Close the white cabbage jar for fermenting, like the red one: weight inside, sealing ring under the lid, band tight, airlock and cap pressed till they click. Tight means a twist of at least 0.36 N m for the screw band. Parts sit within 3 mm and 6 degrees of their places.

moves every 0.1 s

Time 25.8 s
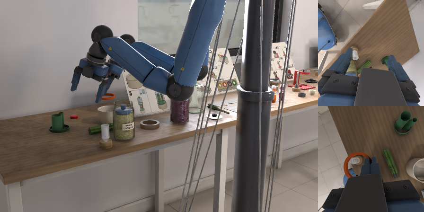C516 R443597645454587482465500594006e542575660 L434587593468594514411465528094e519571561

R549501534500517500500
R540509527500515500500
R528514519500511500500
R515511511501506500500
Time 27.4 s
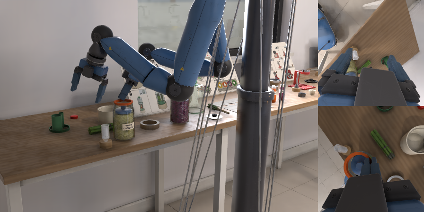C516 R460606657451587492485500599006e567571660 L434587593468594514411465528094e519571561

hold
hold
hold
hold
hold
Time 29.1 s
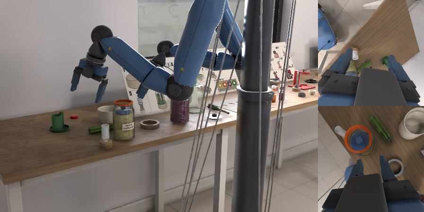C516 R480603658451587492485500599045e588562658 L434587593468594514411465529094e519571561

B497503486
B496505476
B495507467
B494509458
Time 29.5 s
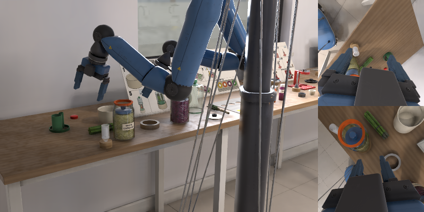C516 R486603662451587496493500600045e593562654 L435587601469594516413465536094e517571562

B492511449
B491513441
B490515436
B489516431
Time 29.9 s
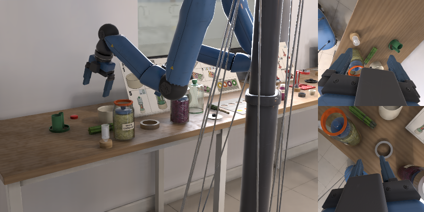C516 R502603669451587506512500599045e604562642 L440587618473594521421465551094e514571565

B489516426
B489516422
B488517420
B488518421
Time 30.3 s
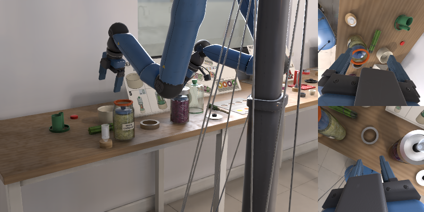C516 R523603674453587517535500594045e616562624 L452587639479594527436466568094e510571570

B488518422
B488517424
B489516427
B490515431
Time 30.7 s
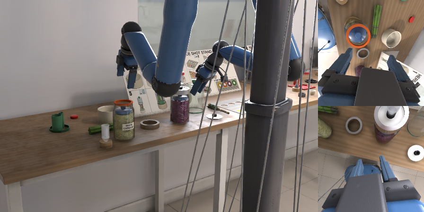C516 R544603673459587527555500583045e623562603 L467587656485594532453465581094e508571575

B491513438
B492512445
B493510453
B494508461
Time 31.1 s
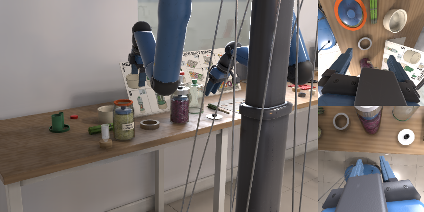C516 R558603670464587534568500573045e626562587 L479587666491594533467465588094e507571580

B495506470
B496504479
B498502489
hold
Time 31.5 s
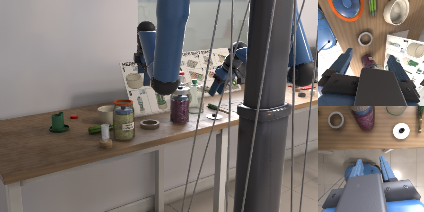C516 R563603669465587536572500570045e626562581 L484587668492594534472465589094e507571581

hold
hold
hold
hold
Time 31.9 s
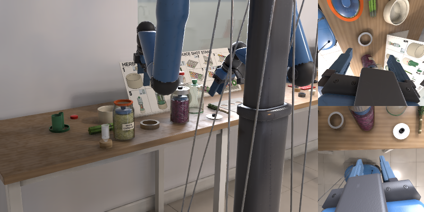C516 R563603669465587535572500570045e626562581 L484587669493594534471465589094e507571581

R501501501500501500500
R503507513500505500500
R505514527499510499500
R508522541498514499500
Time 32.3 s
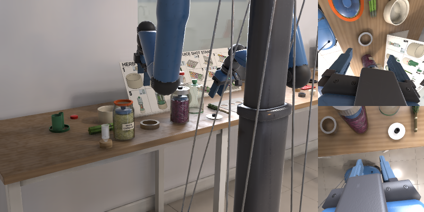C516 R565608677470587538579500562045e622565584 L484587668492594534471465589094e507571581

R510527550498517499500
R511529553499517499500
R511529554499515499500
R511529553498514499500
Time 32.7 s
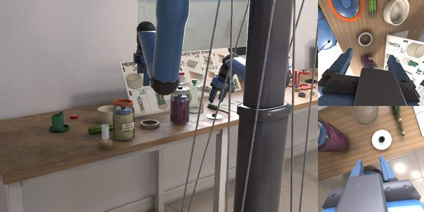C516 R569621701480589541591501541045e610572599 L484587669492594534471465589094e507571581

R511528551498513499500
R509523543499510499500
R507517532500507499500
R503509517
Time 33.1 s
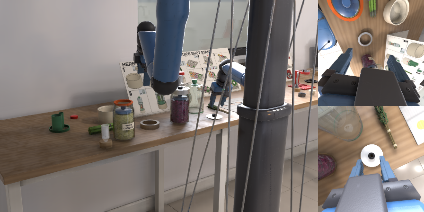C516 R573631718487590542596501529045e603574615 L484587669492594534471465589094e507571581

hold
hold
hold
hold
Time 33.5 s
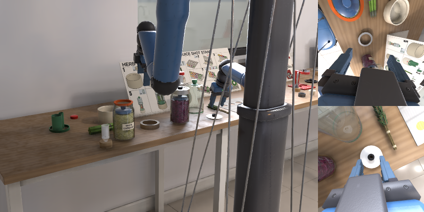C516 R573630718487590542596500529045e602574616 L484587668492594534471465589094e507571581

hold
R498509503499500500500
R497519506
R496524508
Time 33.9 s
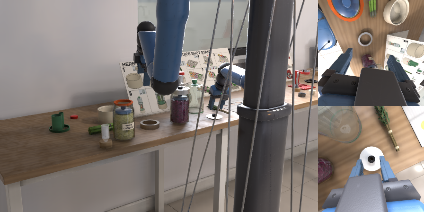C516 R572636719487590541596500529045e602574618 L484587669492594534471465589094e507571581

R497525509
R498519507
R499511504
R499504502
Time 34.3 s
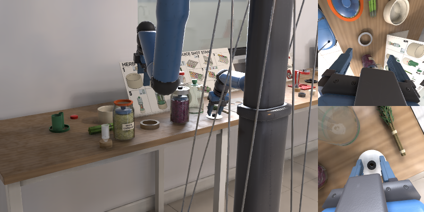C516 R571643722487590542596500529045e601574623 L484587669492594534471465589094e507571581

R500501500
hold
R500500499500500499460
R500500500500500499460
R500500500500500500460
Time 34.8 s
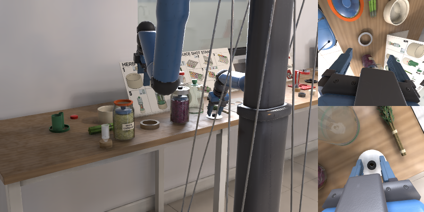C516 R571644722488590542596500529045e600574623 L484587669492594534471465589094e507571581

hold
hold
R500500500500500500471
hold
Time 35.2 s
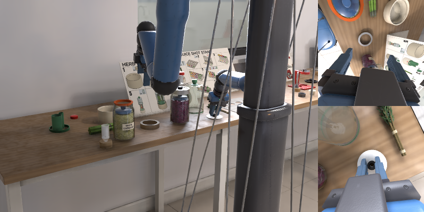C516 R571644722488590542596500529022e600574623 L484587669492594534471465589094e507571581

hold
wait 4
R507493492500501500500 L490497492500503503500
R513485483500502500500 L478494483500507506500
R510477468 L468490474500510508500
